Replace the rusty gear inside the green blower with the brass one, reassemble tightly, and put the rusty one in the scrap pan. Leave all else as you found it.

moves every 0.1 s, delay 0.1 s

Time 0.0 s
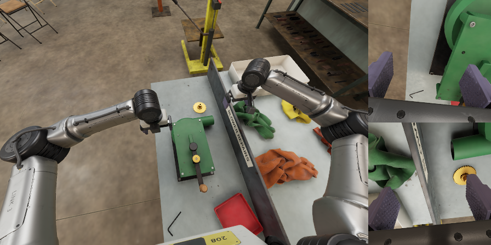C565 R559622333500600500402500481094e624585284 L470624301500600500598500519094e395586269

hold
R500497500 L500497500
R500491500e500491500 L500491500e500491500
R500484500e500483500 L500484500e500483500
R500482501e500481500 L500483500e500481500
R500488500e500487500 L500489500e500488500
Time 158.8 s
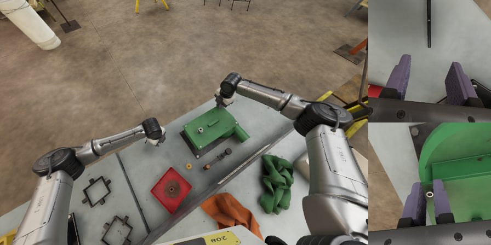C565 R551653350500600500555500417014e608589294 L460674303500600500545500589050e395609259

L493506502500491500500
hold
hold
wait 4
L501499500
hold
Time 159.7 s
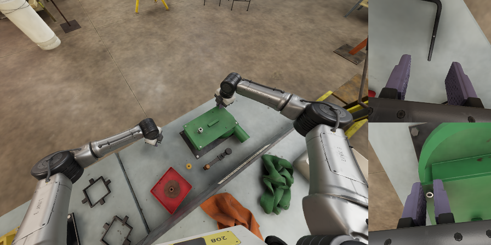C565 R551653350500600500555500417014e608589294 L457676303500600500534500594050e393611257

hold
hold
L500505500500500500476
L500511500500499500500
L500520500
L500525501500498500500
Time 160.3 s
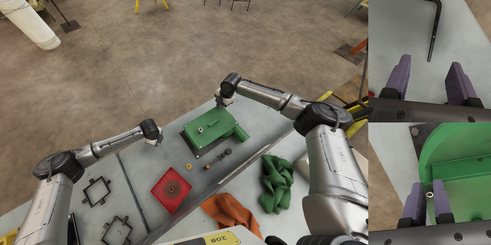C565 R551653350500600500555500417014e608589294 L458678303500600500534500594050e394612256

L500522501
L500515500
L500509500
L500506500
hold
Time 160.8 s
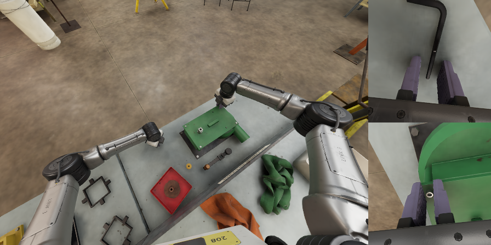C565 R551653350500600500555500417014e608589294 L458688304500600500532500595026e397616255

L500503500
L500503500500500500474
hold
hold
hold
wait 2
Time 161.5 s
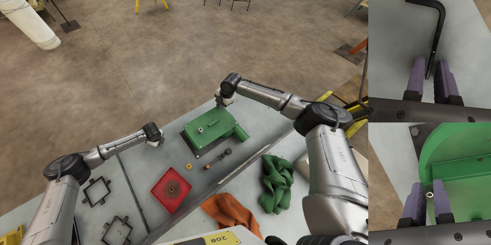C565 R551653350500600500555500417014e608589294 L458688304500600500533500595012e397617255

hold
hold
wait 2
R500493500 L500495499
R499485499500500500510 L500486499500501500500
R493477495499496502500 L500478497502509497500e487486500
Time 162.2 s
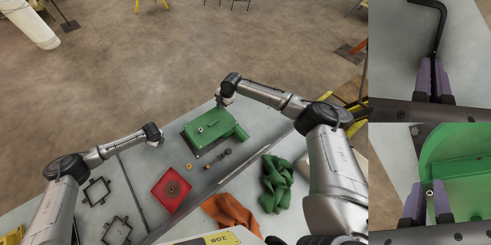C565 R551651350500600500555500417014e608589294 L458686303500600500533500595004e397616255

R484476489498491504500 L500475495504520494500
R470480481497485507500 L499479491508532492500
R460486473496479510500 L500484488510540491500
R455489469496476512500 L500487486513543491500
R454490469497476513500e491502504 L501486487515543492500e476485485
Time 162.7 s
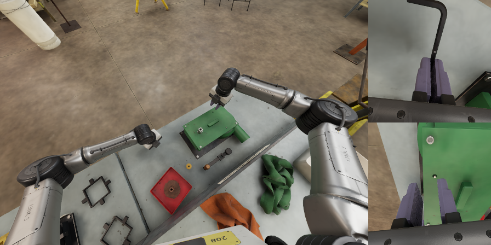C565 R538641341489599494574504433024e608586295 L458676299514599509573483567004e387610252

R454489469498476514500 L501486487518543493500e477484484
R455490469498476514500 L500486487520543494500e478485483
R454493469499476515500 L500486486522542495500e479486482
R454497469500476516500 L500486486523541496500e480485483
R454501469502477516500 L500485487525539498500e482485483
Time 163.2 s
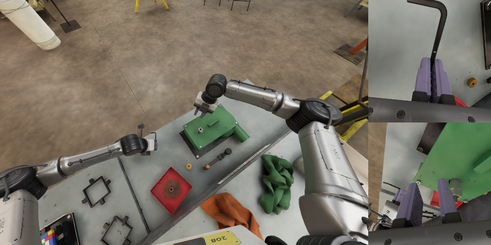C565 R514636324470594482592524470024e603589297 L458668292537590523593464489004e376602243

R455504469503478516500 L500485487528538499500e483486482
R455506469503478517500 L500485487530537500500
R454508469504479518500 L500486487530535500500
R454508469505480518500 L500488489525528501500
R455508469506480518500 L500491493519519501500
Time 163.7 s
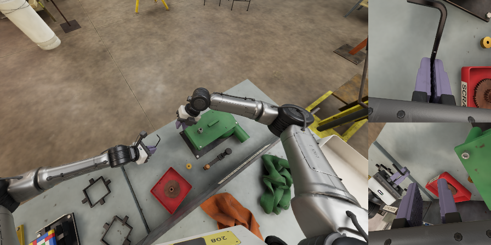C565 R490639308452583472585552508024e592599298 L458661286557575534562489422004e367595234

R459507472506482518500 L501496496510510501500
R464507475506485516500 L500499499504504500500
R474505482505489512500e484513497
R483503489503493508500e490507499
R493502496
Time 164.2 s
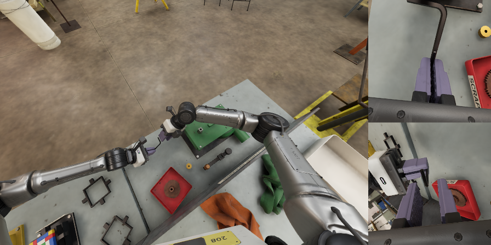C565 R472642295440572464562570535024e581610297 L458659284561571536551500414004e365593232

L501500500
R500499500
hold
R499500500
R498503499
